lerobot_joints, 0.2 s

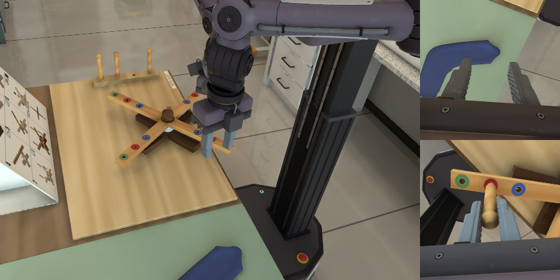R joints 88 4 -112 105 -68 -8 138, 328 39 981, 0 1 -100, 78 -62 -1, 18. L joints 121 60 -125 111 -77 11 62, 443 303 1120, 0 -1 -100, -97 -24 0, 44. Torso joints 886. Base. Camera 724 844 1674, -33 -68 -66, -93 36 9
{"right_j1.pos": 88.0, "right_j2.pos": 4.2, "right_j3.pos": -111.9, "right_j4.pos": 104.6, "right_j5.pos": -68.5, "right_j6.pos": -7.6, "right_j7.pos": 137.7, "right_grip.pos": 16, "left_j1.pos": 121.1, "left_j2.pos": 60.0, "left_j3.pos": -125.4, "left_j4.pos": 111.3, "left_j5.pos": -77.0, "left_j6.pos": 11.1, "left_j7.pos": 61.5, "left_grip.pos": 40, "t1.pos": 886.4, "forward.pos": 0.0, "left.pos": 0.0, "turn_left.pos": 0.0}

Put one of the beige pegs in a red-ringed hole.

{"right_j1.pos": 87.5, "right_j2.pos": 3.3, "right_j3.pos": -112.3, "right_j4.pos": 103.8, "right_j5.pos": -68.5, "right_j6.pos": -8.0, "right_j7.pos": 137.9, "right_grip.pos": 0, "left_j1.pos": 121.1, "left_j2.pos": 60.0, "left_j3.pos": -125.4, "left_j4.pos": 111.2, "left_j5.pos": -77.0, "left_j6.pos": 11.1, "left_j7.pos": 61.5, "left_grip.pos": 40, "t1.pos": 886.4, "forward.pos": 0.0, "left.pos": 0.0, "turn_left.pos": 0.0}
